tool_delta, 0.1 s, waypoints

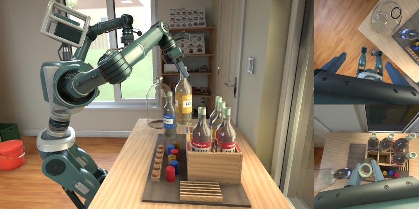R 114 118 916, 49 87 9, 18 0 -98, 28. L -175 49 1354, 0 100 0, 38 0 -92, 110. Base. Camera 509, -1 26 96, 100 3 0

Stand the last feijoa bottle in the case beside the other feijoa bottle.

R515531499501501499472 L499499500500500500500 B500500500
